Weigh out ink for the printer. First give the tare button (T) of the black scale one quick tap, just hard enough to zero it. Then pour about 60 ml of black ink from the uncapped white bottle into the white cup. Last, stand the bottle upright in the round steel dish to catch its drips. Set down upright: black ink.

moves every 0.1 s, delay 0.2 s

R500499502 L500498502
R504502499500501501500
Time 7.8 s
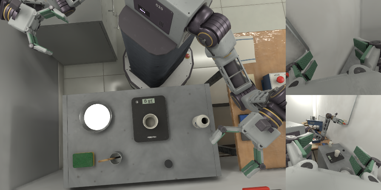C580 R428667329589512456454512412112e396743408 L558662232431521431430501571112e614747291

R510508495501502502500
R519516489502504503500
R527523484503506505500
R533529480504507506500
R535532479505508506500
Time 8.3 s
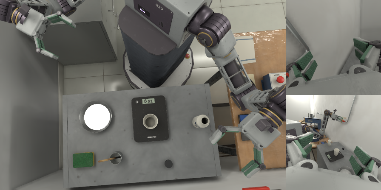C580 R432671326587515453452512413112e397744409 L558662232431521431430501571112e614747291

R536534478505508507500e505508501
R536534479505508507500e505507499
R536534479504508507500e505505497
R535534479504508507500e504504495
R535535479504508508500e504503492
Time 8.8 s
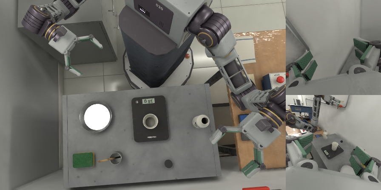C580 R453691313576531443438513423112e399749410 L558662232431521431430501571112e614747291

R535536480504508508473e505502490
R535536481504508508500e506501488
R534536481504508508500e508501485
R534537482504508508500
R533538482504507508500
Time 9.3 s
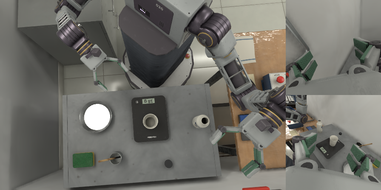C580 R471710301563545437426509433088e402750406 L558662232431521431430501571112e614746291

R532537483504507508500
R529535484503507508500
R524528488503505506500
R517520492502504504500
R509511496501502503500
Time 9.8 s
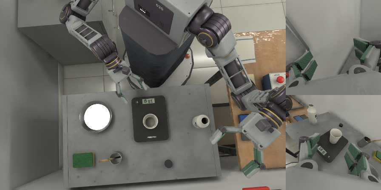C580 R488730292547558433418502443085e407751396 L558662232431521431430501571112e614746291

hold
hold
R500498502
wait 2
R501497502
R500497503
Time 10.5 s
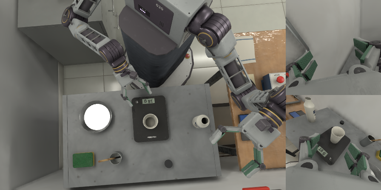C580 R492734290544560433416500445085e410752393 L558662232431521431430501571112e614746291

hold
hold
hold
R499508500500501500460
R497517498500501500460
R495525497500500500460
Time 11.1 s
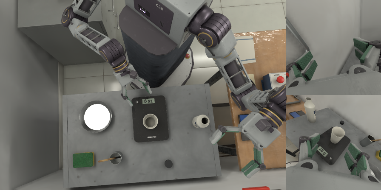C580 R492734290544560433416500445085e410752393 L558662232431521431430501571112e614746291

R495528497500500500460
R496529498500500500460
R497526498499500500463e504512512
R498522499e504511510
R498517500500500500500e503507507
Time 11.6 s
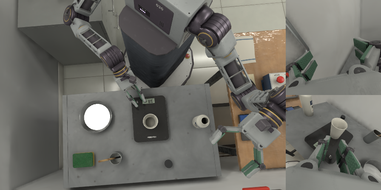C580 R490747288543560433416500446020e410756398 L558662232431521431430501571112e614746291

R499512501
R499509502
R500508502
R500506501
R500503501
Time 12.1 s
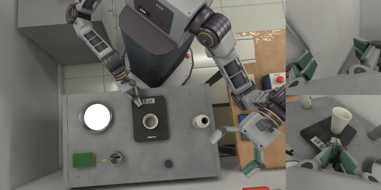C580 R489756287544560433416500445000e412760403 L558662232431521431430501571112e614746291

R500499501
R500493501
R500484501
R503474501
R506468501
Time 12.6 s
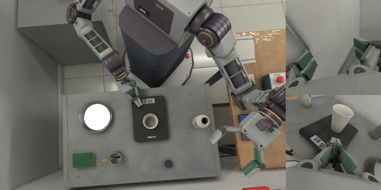C580 R489757287544560433416500445000e412760403 L558662232431521431430501571112e614746291

R508470501
R509477501
R506486501
hold
hold
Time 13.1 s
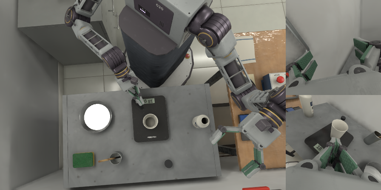C580 R492744287543560433416500446000e412756395 L558662232431521431430501571112e614746291

hold
hold
R506493500499499500500
R514487499499498499500
R525481497498496498500
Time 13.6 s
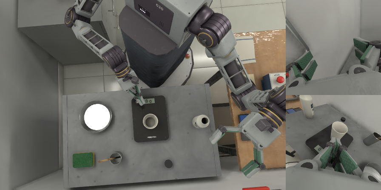C580 R493743287544560433416500445000e412756395 L558662232431521431430501571112e614746291

R533478496498495498540
R541480495497494498540
R546485495497494498540
R549494494497494497540
R549501494496493497540
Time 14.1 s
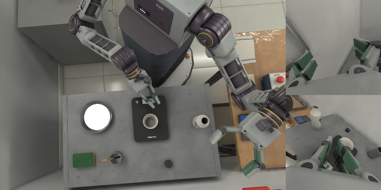C580 R510734284551556435421500438026e418753384 L558662232431521431430501571112e614746291

R548507494496493497540
R547511495496493497530
R544512495497494497500
R539511496497495497500e525507492
R529508497497496498500e520506495
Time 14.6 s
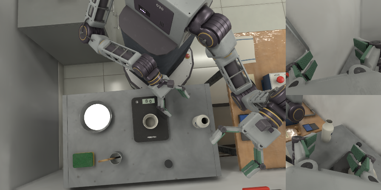C580 R535737280561550439429500429098e431754374 L558662232431521431430501571112e614746291

R518505499498497499500
R508502501
R502500501
R500499501
hold
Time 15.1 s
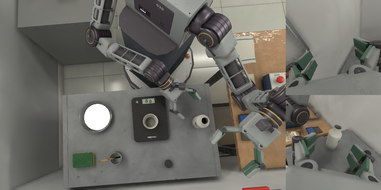C580 R547741278566547441433500426098e440756372 L558662232431521431430501571112e614746291

hold
hold
hold
R499498502
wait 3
R504503497
R510507492
R515511487
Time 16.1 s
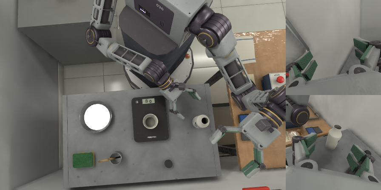C580 R547741278566547441433500426098e440756372 L558662232431521431430501571112e614746291

R518513485500500500492
R520515484
R520515483500500500484
R519515483
R519514484500500500494e516492489
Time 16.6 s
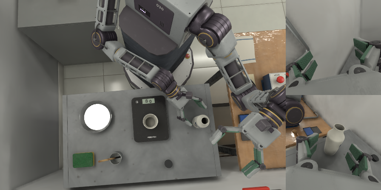C580 R555747271566547441434500425090e447755368 L558662232431521431430501571112e614746291

R516512487e508485487
R512508490499500500471e502482487
R506504495e498485490
Re497490493
R500499501
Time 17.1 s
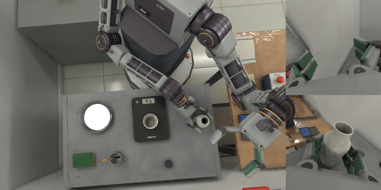C580 R564755262566547442434500425060e453750362 L558662232431521431430501571112e614746291

hold
hold
R496490501498499501500
R491479499496497503500
R483466497494494505500
R475460496492492508500
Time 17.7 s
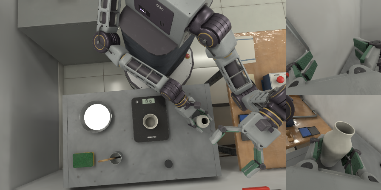C580 R564755261566547441434499425056e451747361 L558662232431521431430501571112e614746291

R468464494490490509500
R464472493488489510500
R461480491488489510500
R461484492488489511500
R460486491488489511500
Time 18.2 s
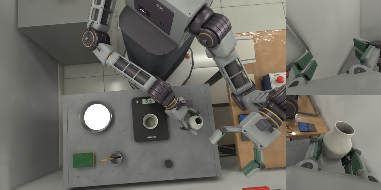C580 R552740259568548444445481418056e440735358 L558662232431521431430501571112e614746291

R461486492488489511500
R461487492488489511500
R462488492488489511500
R462493492489489511500
R463497492489489510500
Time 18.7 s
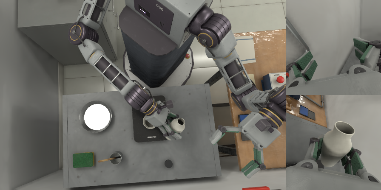C580 R529732253569549448472451417056e429728360 L558662232431521431430501571112e614746291

R464502492488489510500
R465505492488489511500
R467508493489489511500
R470509494489490510500
R477507496492493507500
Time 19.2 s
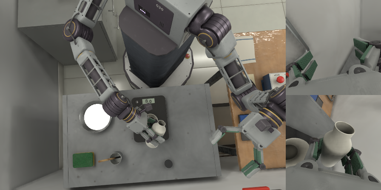C580 R510732248570552451500432427056e424726363 L558662232431521431430501571112e614746291

R485504498495496504500
R493501500497498503500
R498499502
hold
hold
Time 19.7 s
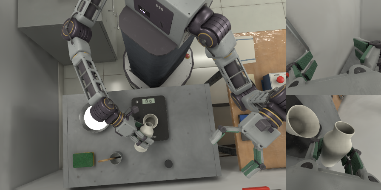C580 R499736245570554453516424436056e422727364 L558662232431521431430501571112e614746291

hold
hold
hold
hold
hold
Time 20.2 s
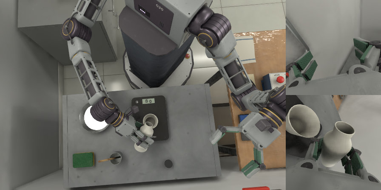C580 R499736245569555453516424437056e422727364 L558662232431521431430501571112e614746291

hold
R500496500496497502500
R501496498493494504500
R502498498490492507500
R503500498488491508500
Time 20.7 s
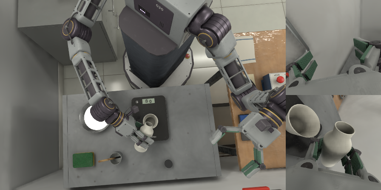C580 R499736245569554453518423438056e422727364 L558662232431521431430501571112e614746291

R504501498487490509500
R505501499486490509500
R505500500486490509500
R506499501487490509500
R506498501487490509500
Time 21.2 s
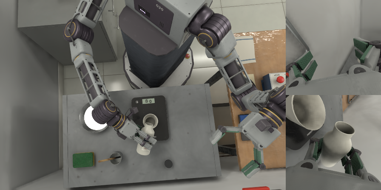C580 R501737243570554453539417461056e425727362 L558662232431521431430501571112e614746291

R506498501487491508500
R504498502490493506500
R502497502494495504500
R501497502496496503500
R502497502496497503500
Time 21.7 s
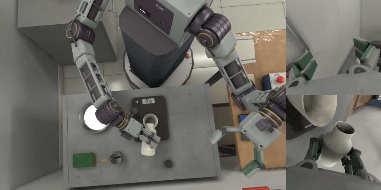C580 R504737243570554453556418488056e426727361 L558662232431521431430501571112e614746291

R502497502496498502500
R502497502497498502500
R501497502498498502500
R501497502498498502500
R501497503498499501500
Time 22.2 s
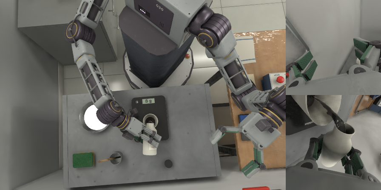C580 R505737243570554453560420496056e426727361 L558662232431521431430501571112e614746291

R501497503498499501500
hold
R500498501499499500500
hold
R500498502
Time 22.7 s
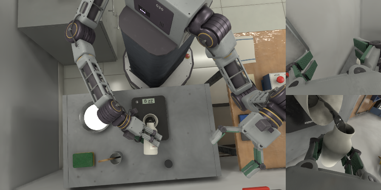C580 R505737243569555453562422500056e426726361 L558662232431521431430501571112e614746291

hold
hold
hold
hold
R500498502499500501500
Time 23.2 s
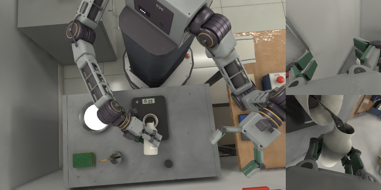C580 R506737243570554453562421501056e427727361 L558662232431521431430501571112e614746291

R500498502498499502500
R500497502497499502500
R500497502498499501500
R500497502499499501500
R500498502
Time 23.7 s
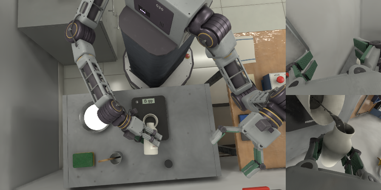C580 R506737243569555453563423503056e426726361 L558662232431521431430501571112e614746291

R499499502503502498500
R496500501506505495500
R494500501509508493500
R494500501511509492500
R494499501512510492500
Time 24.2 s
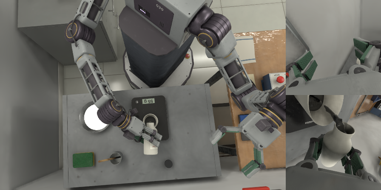C580 R505737243569555453561421499056e426726361 L558662232431521431430501571112e614746291

R494498502512510492500
R494497503512509492500
R495497503512509492500
R495496503511509492500
R496496504511508492500
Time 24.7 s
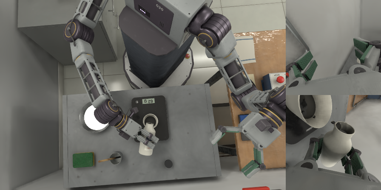C580 R502737243569555453547416471056e425726362 L558662232431521431430501571112e614746291

R496496504509507494500
R497496503506505496500
R499497503503503498500
R500498502501501499500
R500498502
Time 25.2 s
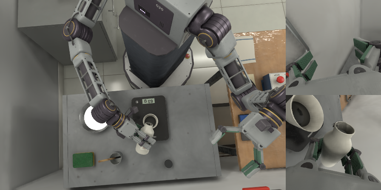C580 R500736244569555453531419451056e423726363 L558662232431521431430501571112e614746291

hold
hold
hold
hold
hold
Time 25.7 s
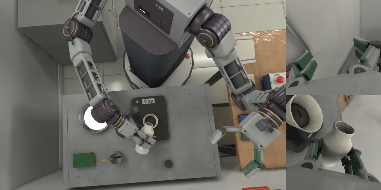C580 R500736244569555453530419450056e423726363 L558662232431521431430501571112e614746291

hold
hold
hold
hold
hold
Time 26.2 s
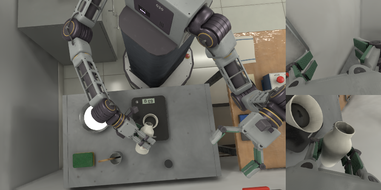C580 R500736244569555453530419450056e423726363 L558662232431521431430501571112e614746291

hold
hold
R496496503502502498500
R492494505504504496500
R488492507506507494500e495504505
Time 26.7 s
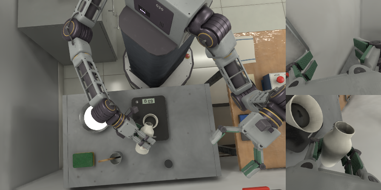C580 R500736244569555453530419450056e423726363 L558662232431521431430501571112e614746291

R485490508508508492500
R482488509510510490500
R481488510510510490500
R481488510510510490500
R480488509511510490500
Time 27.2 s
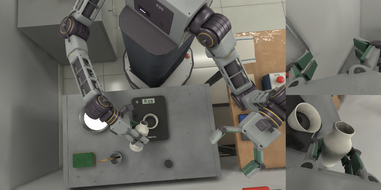C580 R493733247569553451513424437056e419727367 L558662232431521431430501571112e614746291

R481488509511511489500
R481488510510511490500
R481488510510510490500
R480488510510510490500
R478492511511510490500
